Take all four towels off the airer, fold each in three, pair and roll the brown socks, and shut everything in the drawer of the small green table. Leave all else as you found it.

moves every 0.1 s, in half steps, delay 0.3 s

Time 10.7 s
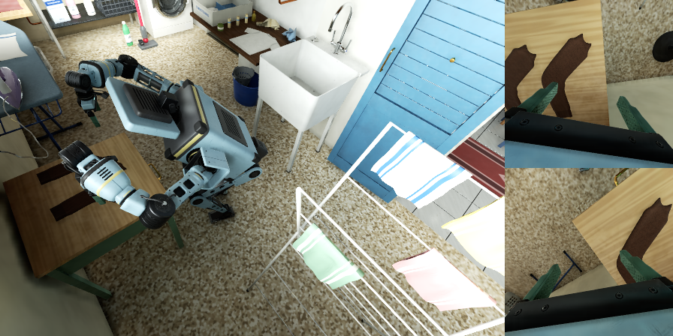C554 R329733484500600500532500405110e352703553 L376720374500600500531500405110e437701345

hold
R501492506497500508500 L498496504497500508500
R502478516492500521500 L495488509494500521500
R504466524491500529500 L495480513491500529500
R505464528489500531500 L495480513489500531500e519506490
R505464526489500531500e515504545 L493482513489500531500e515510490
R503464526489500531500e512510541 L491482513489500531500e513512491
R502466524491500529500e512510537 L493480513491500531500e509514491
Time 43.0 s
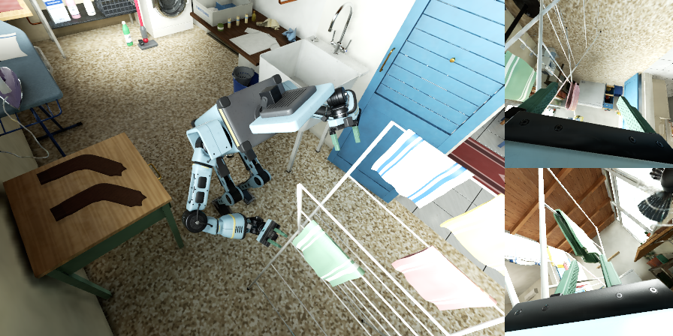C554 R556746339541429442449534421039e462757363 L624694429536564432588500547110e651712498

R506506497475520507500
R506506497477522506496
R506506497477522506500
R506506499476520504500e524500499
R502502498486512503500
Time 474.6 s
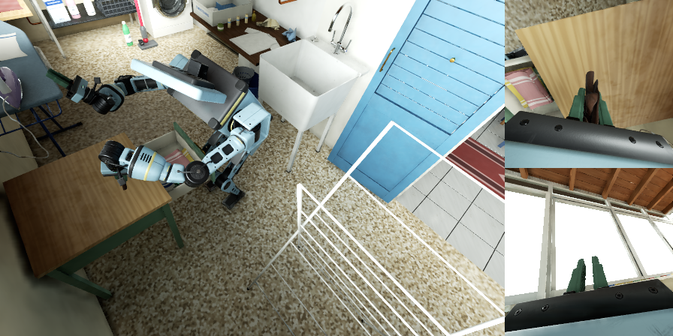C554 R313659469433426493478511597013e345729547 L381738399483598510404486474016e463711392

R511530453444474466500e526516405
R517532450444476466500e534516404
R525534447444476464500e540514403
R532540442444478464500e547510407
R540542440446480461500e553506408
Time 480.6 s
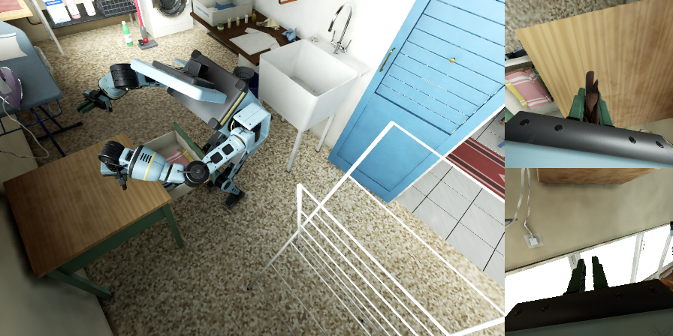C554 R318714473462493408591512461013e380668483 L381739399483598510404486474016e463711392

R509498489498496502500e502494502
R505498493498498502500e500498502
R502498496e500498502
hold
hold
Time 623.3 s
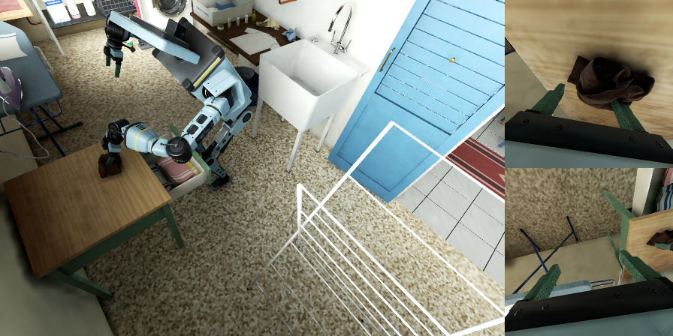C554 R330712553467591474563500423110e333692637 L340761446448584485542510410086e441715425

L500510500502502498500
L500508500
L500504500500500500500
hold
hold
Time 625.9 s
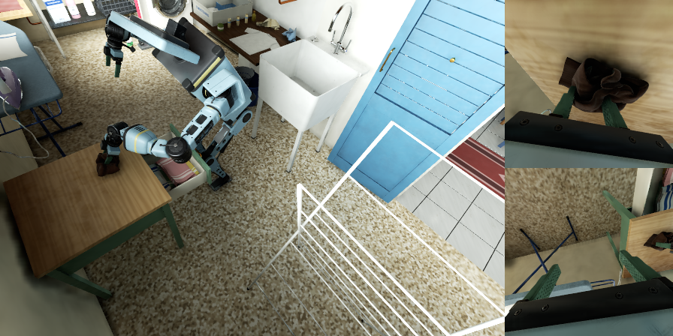C554 R330712553467591474563500423110e333692637 L338764444448584485543510410044e440717427

hold
L500502500500500500495
hold
L500500500502500500497
hold
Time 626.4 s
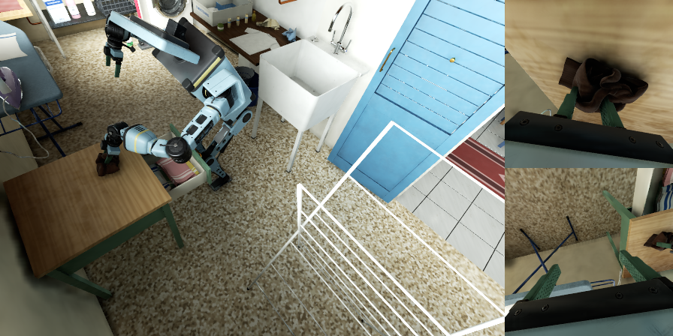C554 R330712553467591474563500423110e333692637 L338764444448584485543510410034e440717426

hold
hold
L500502500498500500495
hold
L498500502500500500497
hold
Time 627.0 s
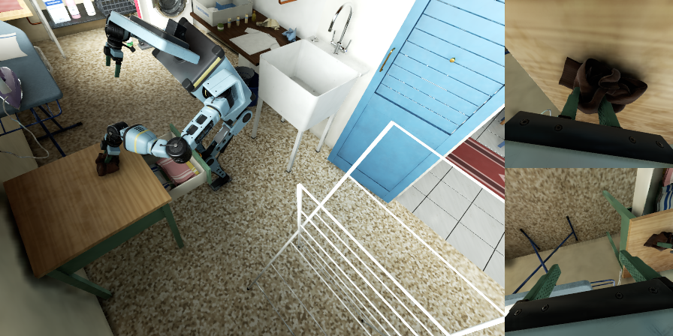C554 R330712553467591474563500423110e333692637 L338764444449585486543511410031e440717426

L500500500500500500495
hold
L500500500500500500497
L500500500
L500500500500500500495
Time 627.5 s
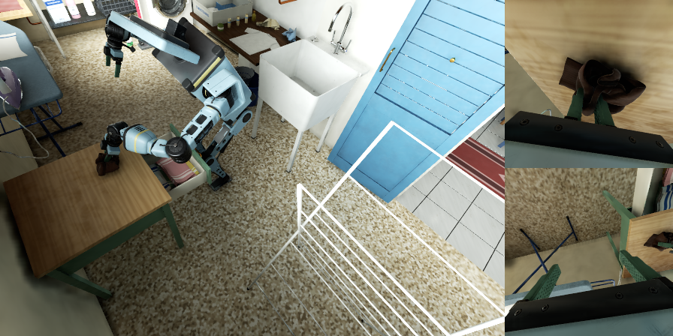C554 R330712553467591474563500423110e333692637 L338764444448584485543510410019e440717427

hold
L500502500500500500495
hold
hold
hold
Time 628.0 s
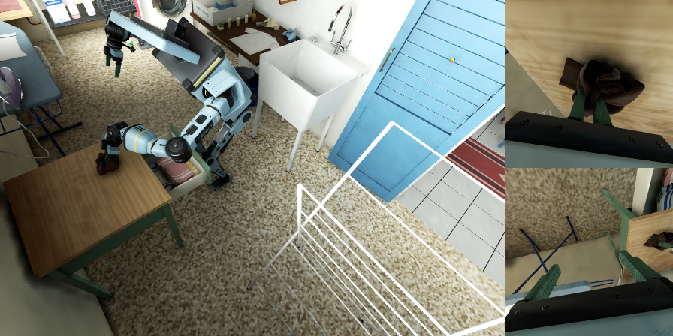C554 R330712553467591474563500423110e333692637 L338764444448584485543510410014e440717427

L500500500500500500496
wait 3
L502492496
L501482494500500498500
L501478494498500496500
L504478496
L504478496498502498500
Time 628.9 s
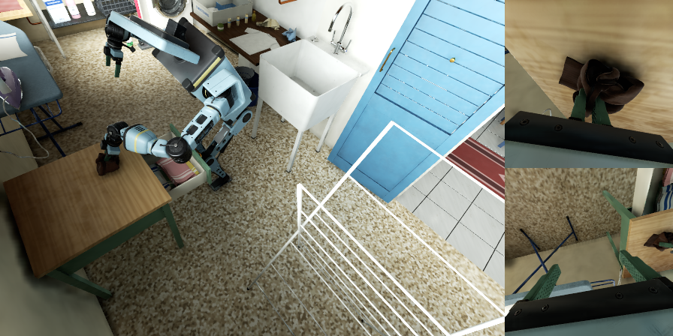C554 R330712553467591474563500423110e333692637 L339763444448584485543510410011e440717426

L503478494498502496500e496478496
L503480492495500494500
L505480489493498495500
L507480487493498495500
L507480485493498493500
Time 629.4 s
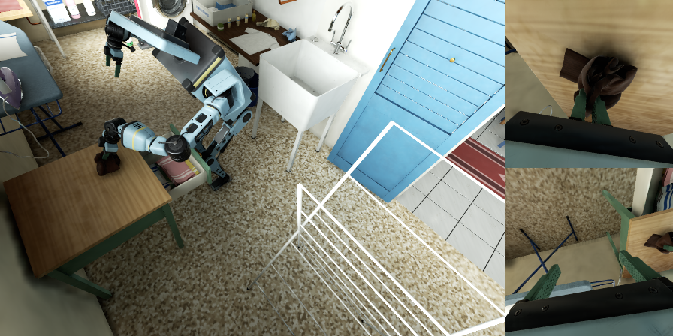C554 R330712553467591474563500423110e333692637 L339757442451586484542507410011e439713425

L507480485493498493500
L507480487491498493500
L507480487491498493500
L507478487491498495500
L507482487491500493500
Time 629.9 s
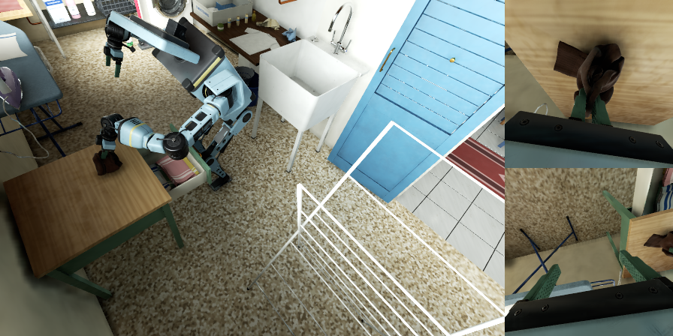C554 R330712553467591474563500423110e333692637 L341752439456587477544499410011e438708425

L509484487491500493500
L507486487491498493500
L507486487491498493500
L507486487491498493500
L507486487489498491500
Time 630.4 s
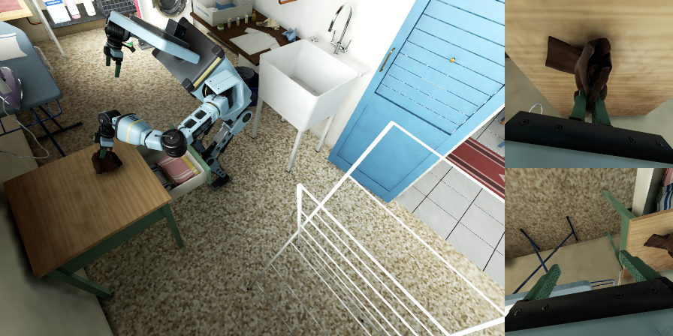C554 R330712553467591474563500423110e333692637 L343747435462587470544489411011e437704425

L507486487489498491500
L507486487491498493500
hold
L502496498498500498504
L500500500
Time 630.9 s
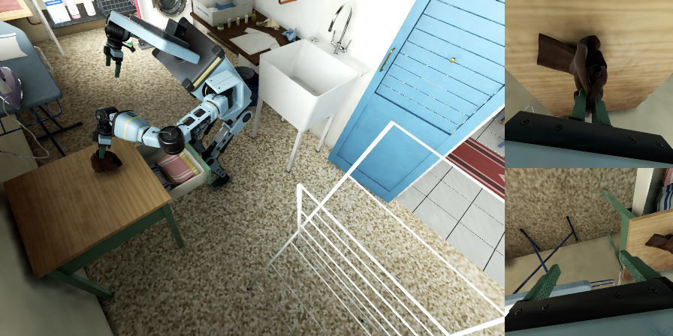C554 R330712553467591474563500423110e333692637 L345743432468587462544478413011e435701426

hold
hold
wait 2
L505500489
L512502477498498496500e509492493
L515502470
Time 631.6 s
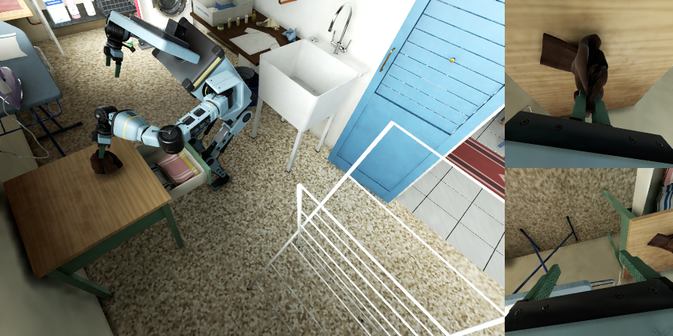C554 R330712553467591474563500423110e333692637 L345743431470587460544476414011e434700426

L513502470500498496500
L513502472500496496500
L513502472497496494500
L512506477495498494500
L508508483495498494500
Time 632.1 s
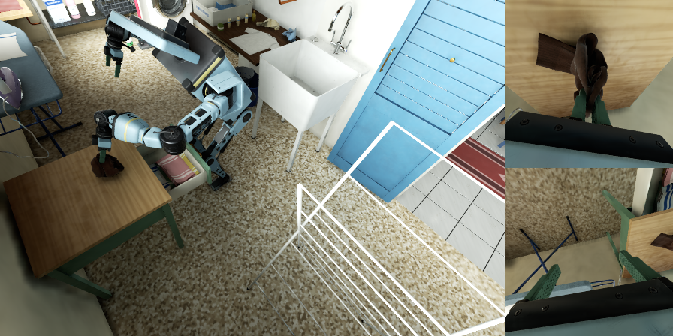C554 R330712553467591474563500423110e333692637 L348743425473587459545474414011e437699425

L507512485495496494500
L507512485495496494500
L508512485495498494500
L509512487495498494500
L503514494491498493500
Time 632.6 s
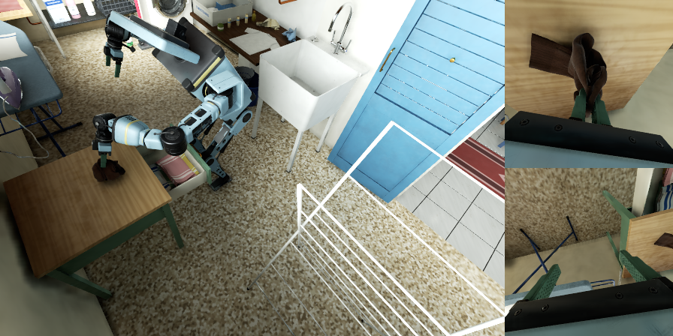C554 R330712553467591474563500423110e333692637 L351745419478587456546469417011e438699424

L500514500487500491500
L498514502487502491500
L498514502487502491500
L498514504487500491500
L499514506487500491500
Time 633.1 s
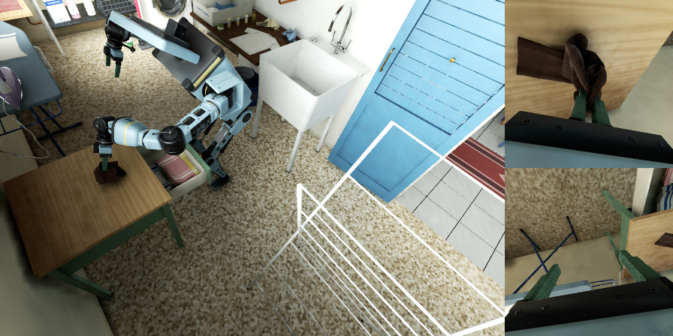C554 R330712553467591474563500423110e333692637 L352749418484584449544460420011e436700425

L497514508485502492500e478498516
L495516511485502490500
L493514513485502490500
L493512513483502490500
L493514513483502490500
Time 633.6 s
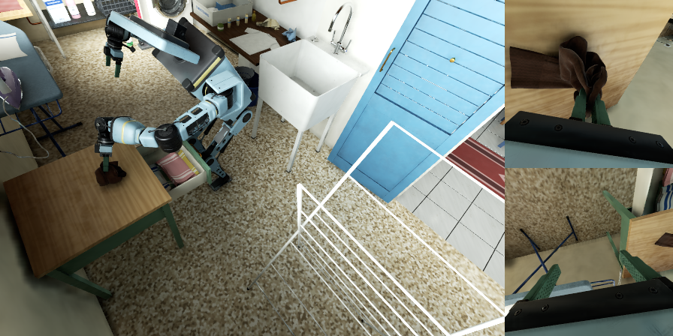C554 R330712553467591474563500423110e333692637 L351753419490578439540447425011e431701429

L493514515485502490500
L493514515485502492500
L493512513485502493500
L495512511487502493500
L495512511487502491500
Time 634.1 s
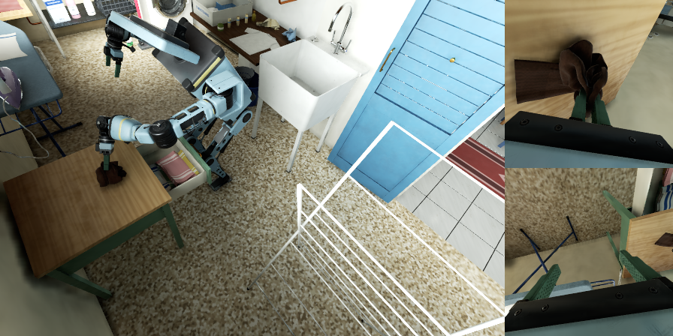C554 R330712553467591474563500423110e333692637 L349757423496570428533433433011e424703436

L495514511485502492500
L495512511485502493500
L497508508491502495500
hold
L500500500500500500500
